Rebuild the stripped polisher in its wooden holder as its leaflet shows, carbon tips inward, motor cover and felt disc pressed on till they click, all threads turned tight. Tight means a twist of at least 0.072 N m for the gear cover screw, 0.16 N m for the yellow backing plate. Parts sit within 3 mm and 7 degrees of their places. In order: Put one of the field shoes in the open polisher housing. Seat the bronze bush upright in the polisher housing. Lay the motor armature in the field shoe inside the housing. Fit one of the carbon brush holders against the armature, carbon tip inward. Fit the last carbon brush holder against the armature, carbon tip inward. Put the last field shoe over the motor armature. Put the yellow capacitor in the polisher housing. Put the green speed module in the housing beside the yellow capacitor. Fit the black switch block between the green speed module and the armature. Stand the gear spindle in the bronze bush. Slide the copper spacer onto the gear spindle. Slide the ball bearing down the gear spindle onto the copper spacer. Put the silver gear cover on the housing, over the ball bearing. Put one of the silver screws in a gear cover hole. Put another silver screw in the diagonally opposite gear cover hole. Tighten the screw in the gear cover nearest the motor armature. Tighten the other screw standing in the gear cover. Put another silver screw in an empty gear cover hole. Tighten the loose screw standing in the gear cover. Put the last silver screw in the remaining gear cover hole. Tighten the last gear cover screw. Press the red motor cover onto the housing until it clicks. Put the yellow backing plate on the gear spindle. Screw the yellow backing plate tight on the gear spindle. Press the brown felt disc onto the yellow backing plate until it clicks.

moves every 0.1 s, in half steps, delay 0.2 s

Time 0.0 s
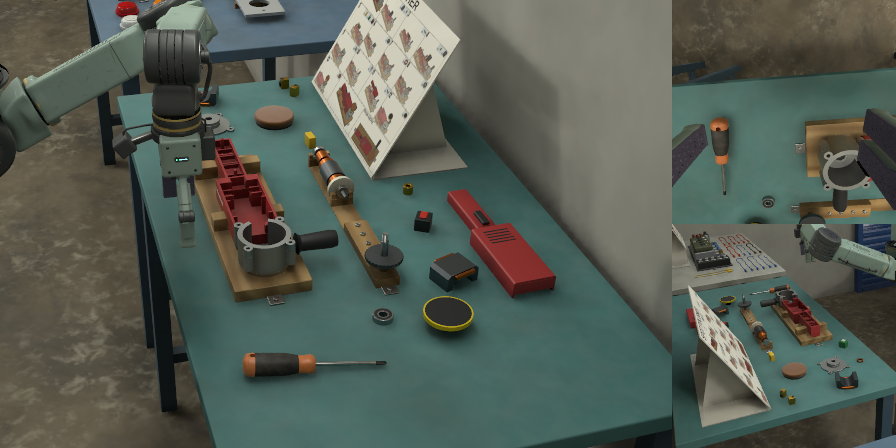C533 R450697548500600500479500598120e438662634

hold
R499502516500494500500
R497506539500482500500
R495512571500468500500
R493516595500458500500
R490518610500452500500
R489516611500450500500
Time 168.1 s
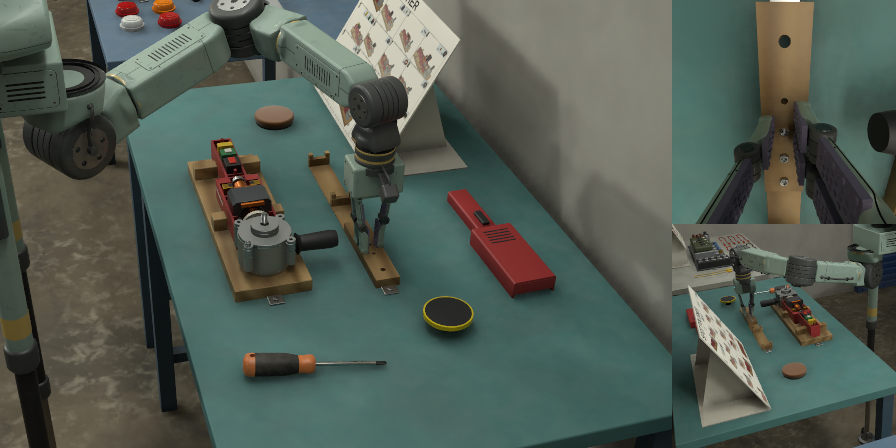C533 R518736597500600500404500471016e462673668

R500502500500500500487
R500502500
hold
hold
hold
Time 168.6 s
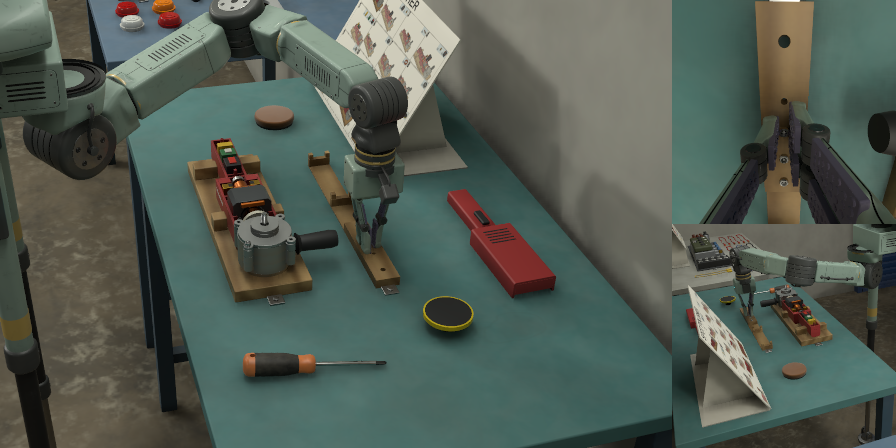C533 R518736597500600500404500472008e462673668

R500486500
R500468500500496500500
R493444500500484500500
R484432499500466500500e487476501
R472428498500440500500e486478503
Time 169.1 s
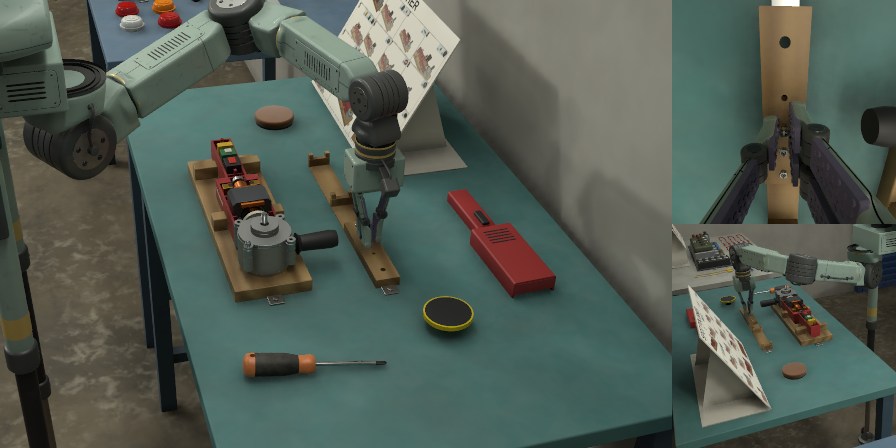C533 R518732597500600500405500469008e461672667

R463432497502418501500e481472504
R457448495502408501500e483480508
R453462494499404502500e480484511
R455478496499404502500e484496513
R456488497499404502500e482494512
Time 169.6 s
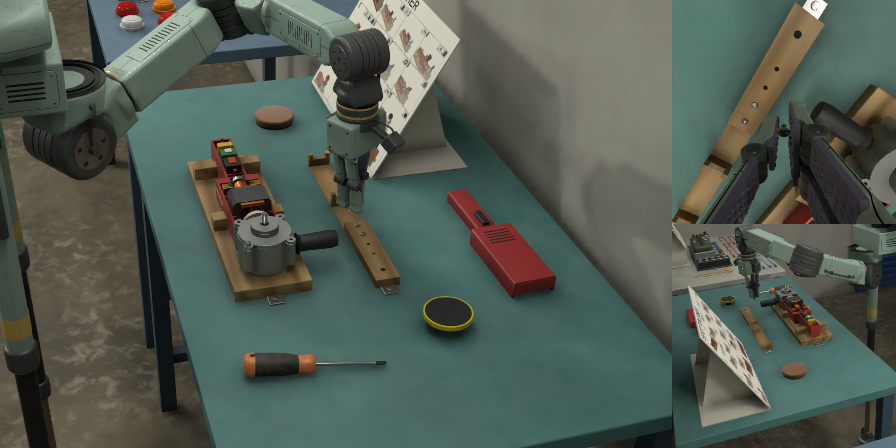C533 R509715596501600500441501419008e457665668

R456492494500404500500e488500511
R457492495500406500500e485494511
R456492497499404502500e488500511
R456492497499402502500e483492510
R459494496501404503500e487496508
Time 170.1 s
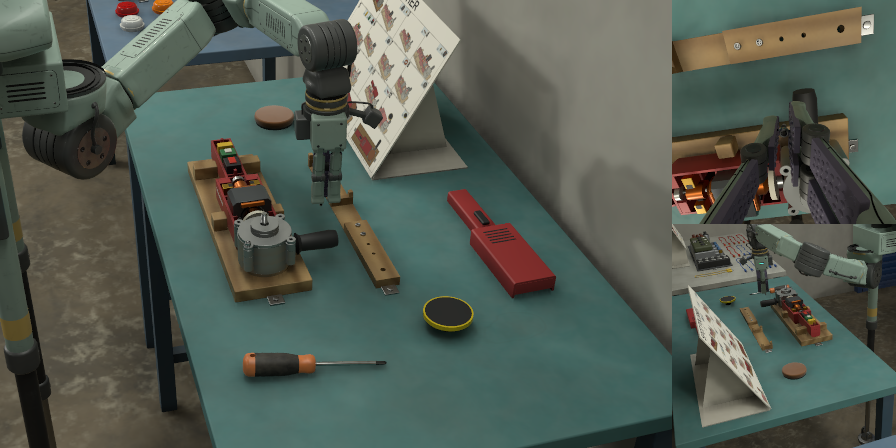C533 R498712595501600500522500402008e452664672

R457494495501402503500e490500508
R456496497499404502500e486500510
R456496497500408500500e485496511
R462504496500420500500e490500508
R471514497499436502500e488498507
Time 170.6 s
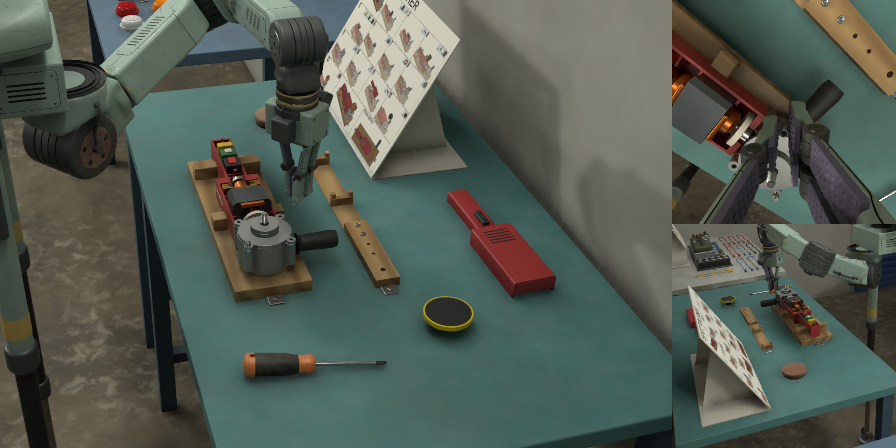C533 R487711594500600500589500453008e448663675

R484520499499462502500
R493518500
R498512499
hold
R500500500500500500500
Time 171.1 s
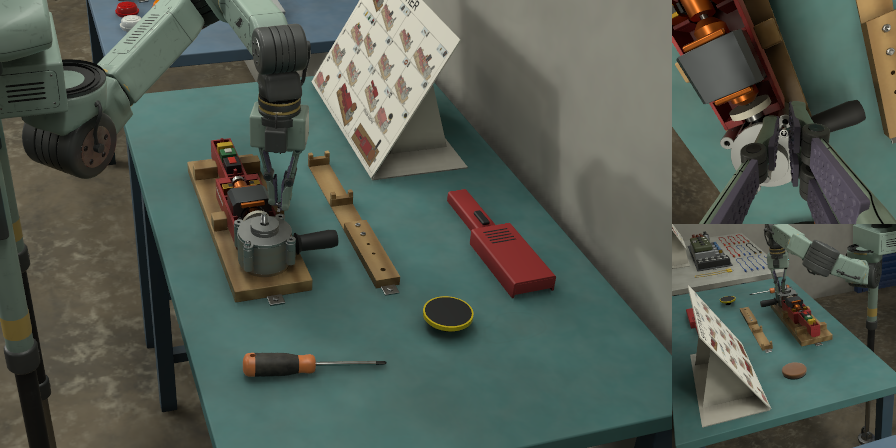C533 R481714594500600500599500490008e446662676

R500500500
hold
R503502499
R503506499
R500508500
R500510500
R500512500
R500512500
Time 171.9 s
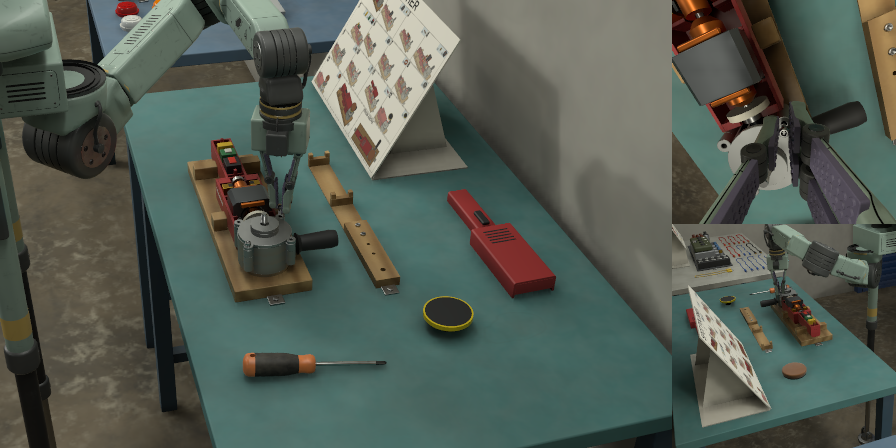C533 R482715593500600500599500490008e446663676

R500512500
R500510500
R500508500
R500500500
hold
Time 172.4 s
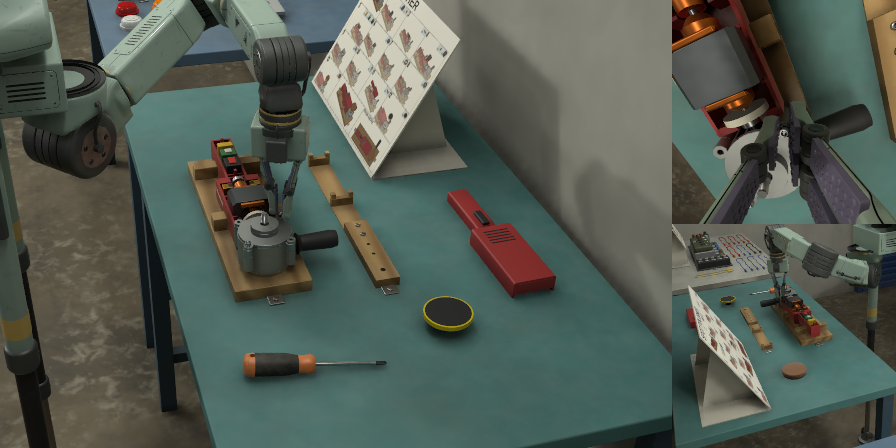C533 R481718593500600500599500490008e446663677

hold
hold
hold
hold
R503500499500542500500
R504500498500584500500
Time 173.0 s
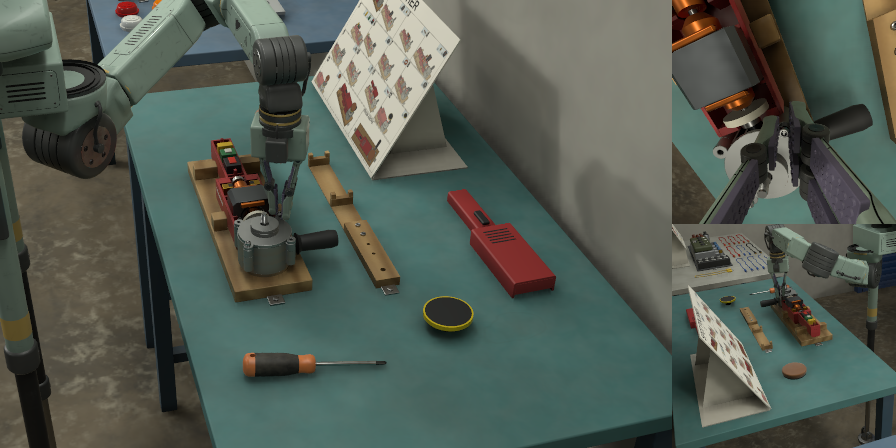C533 R481718593500600500599500490008e446663677

R504500498500606500500
R504500498500608500500e533556498
R502500497500610500500e522534496
R502500497500606500500e512518496
R501500496500608500500e507506497
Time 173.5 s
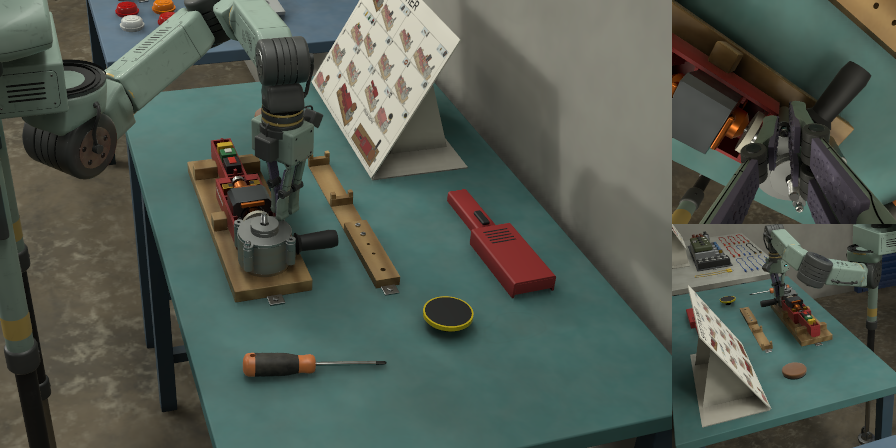C533 R482718593500600500571500430008e452673677

R501500496500608500500e507506497
R501500496500608500500e499490497
R499500494500608500500e503500499
R498500496500608500500e499494497
R498500496500600500500e504504498
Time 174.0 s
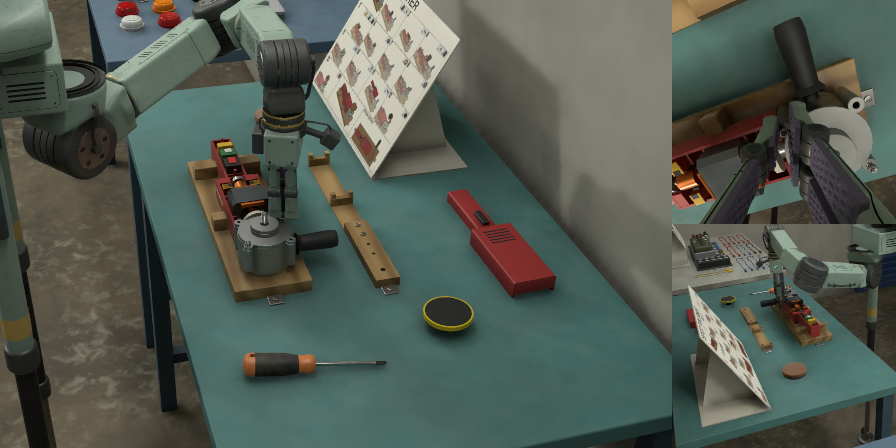C533 R483718592500600500484500401008e454674675

R498500499500566500500
hold
R500500500500504500500
hold
R501500503500492500510
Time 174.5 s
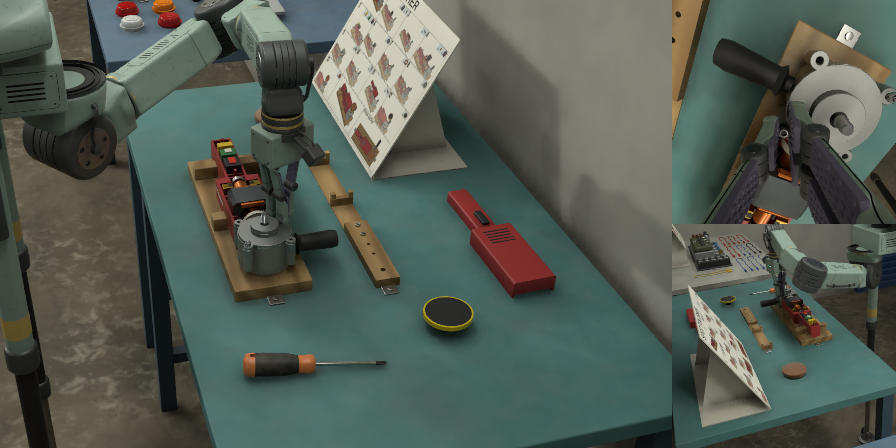C533 R482718591500600500425500433008e455675675

R502500504500458500507
R502500504500420500500
R502500504500398500500
R501500506500394500500
R499502504500396500500e486480503
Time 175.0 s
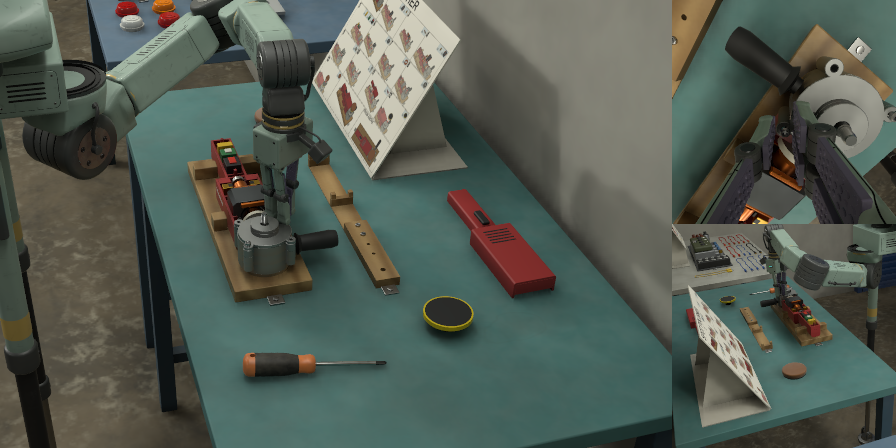C533 R483718591500600500447500415015e453671675

R499500504500396500500e494498505
R499500504500396500500e498508506
R497500505500394500500e492496504
R495500504500394500500e494498505
R495500504500394500500e497502505
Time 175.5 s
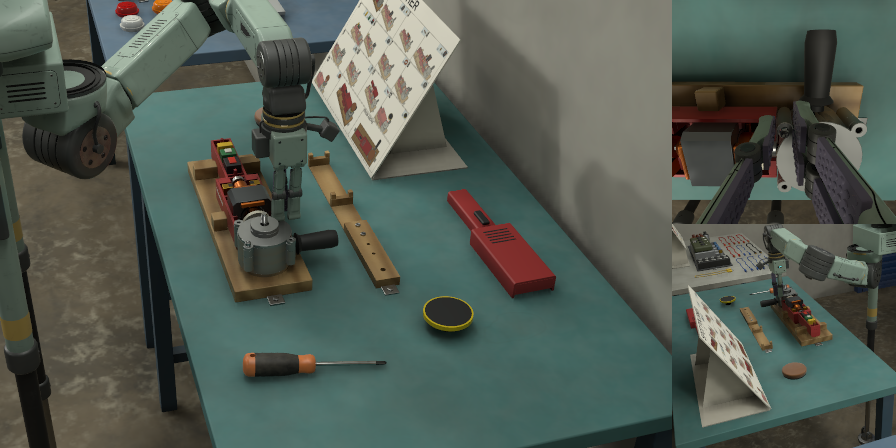C533 R483718592500600500538500407015e449666676

R496500502500396500500e496500502
R497500501500408500485
R500500500500478500500
R503500499500554500500e518532502
R506502499500598500500
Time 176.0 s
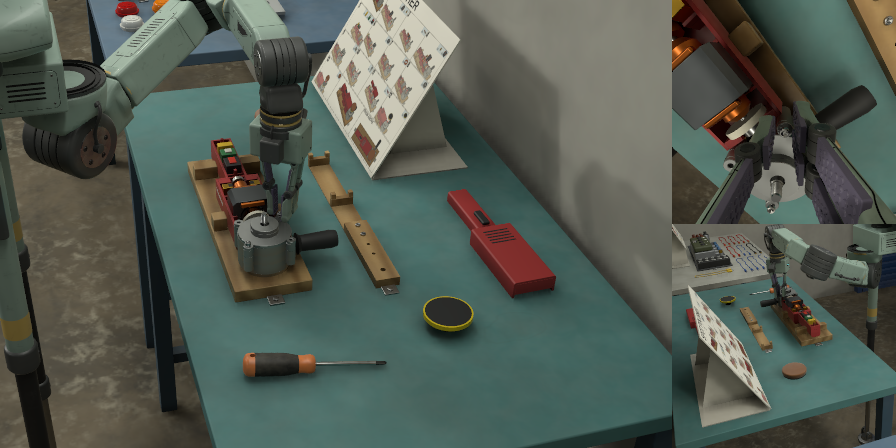C533 R482718593500600500596500472015e447664676

R504502498500606500500
R502502497500608500500
R502502497500610500500e515522496
R501502496500606500500e508506496
R501502496500606500500e502496497
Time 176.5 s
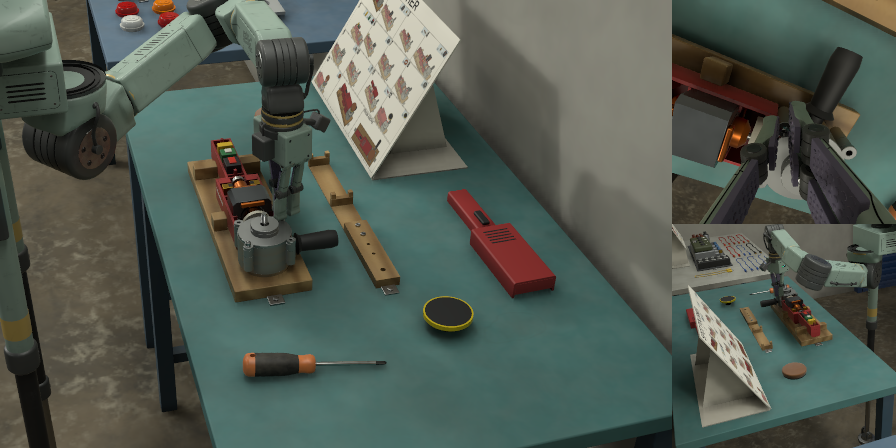C533 R483718593500600500555500416008e453674676

R501502496500608500500e507506497
R498502496500606500500e502498497
R498502496500606500500e505504496
R498502496500600500500e501494496
R498502499500564500500
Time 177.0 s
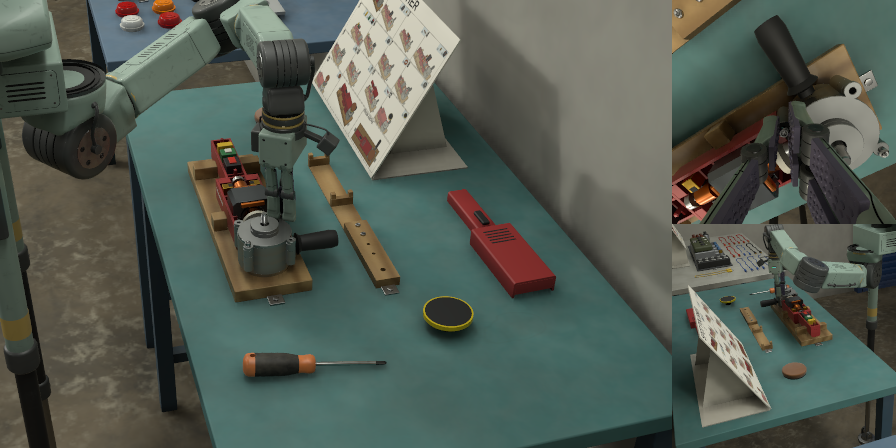C533 R483718591500600500464500407007e454675675

R500502500500524500500
hold
R500502500500500500500
R502502501500492500510
R501500503500458500507
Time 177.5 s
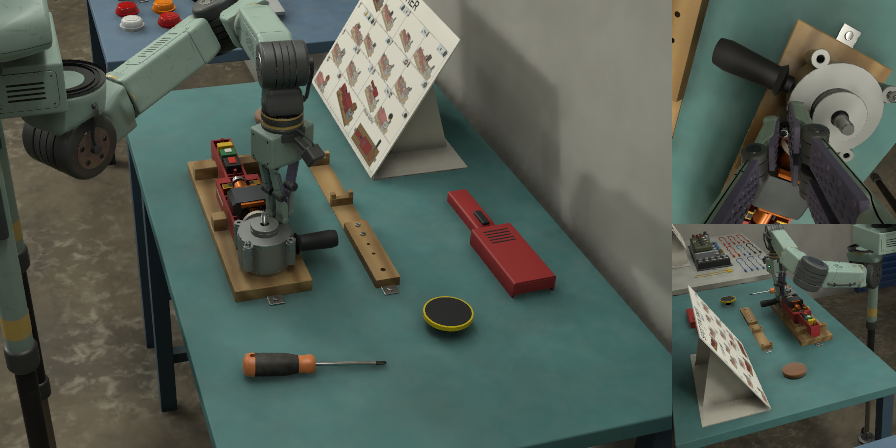C533 R482718591500600500425500433007e454674675

R502500504500418500500
R502502504500398500500
R501500506500394500500e480468501
R501498506500392500500e487484501
R501500506500394500500e498504503
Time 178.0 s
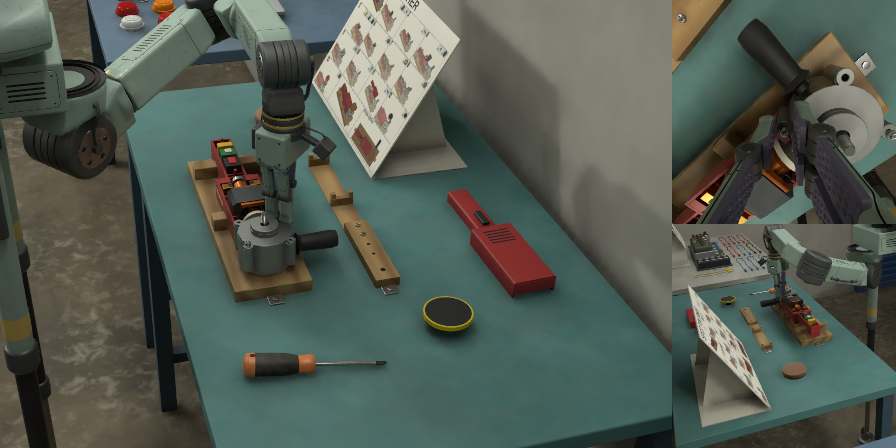C533 R483719591500600500463500407015e451668675

R499500504500394500500e493496503
R498500503500394500500e497502505
R495500504500394500500e495498504
R495500504500394500500e498504503
R495500504500396500500
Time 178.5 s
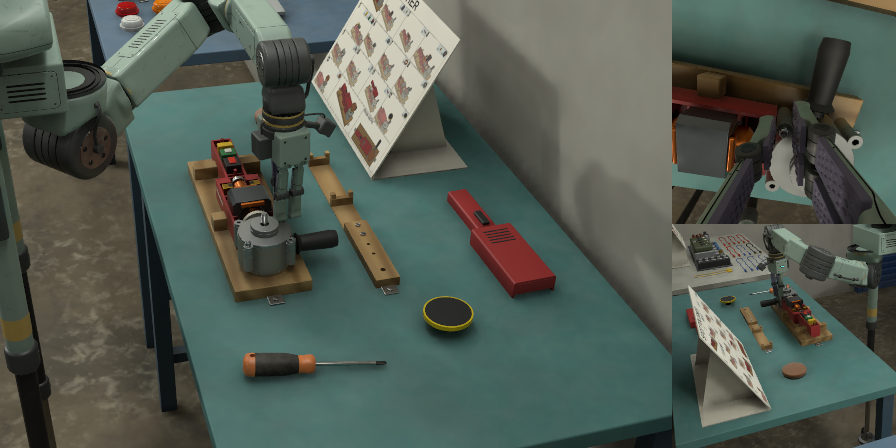C533 R483718593500600500554500416015e449666676

R496500502500406500485e481470499
R500500500500476500500
R504500498500556500500
R507502497500598500500
R504500498500606500500e532556500
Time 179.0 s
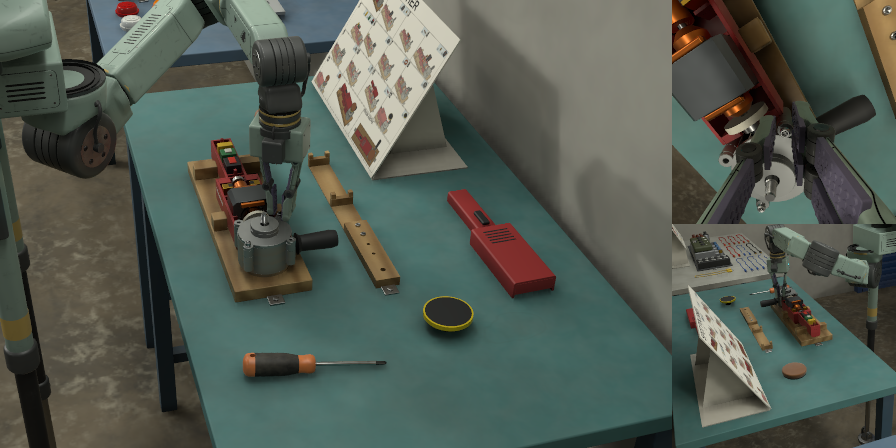C533 R481718593500600500596500473011e446663676

R502500497500608500500
R502500497500606500500e519532496
R501500496500604500500e512516496
R501500496500604500500e505502496
R501500496500606500500e505502496
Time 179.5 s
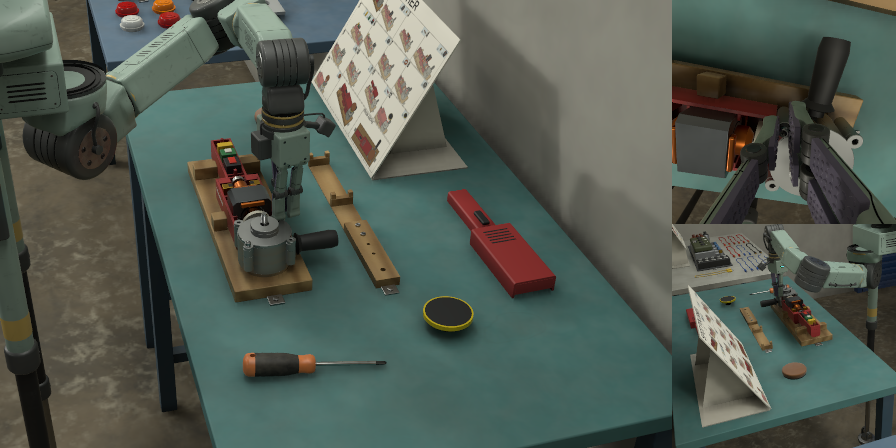C533 R483718592500600500537500407008e453674676

R498500496500608500500e502498497
R498500496500608500500e504502498
R498500496500598500500e504502498
R498500499500564500500
R500500500500526500500
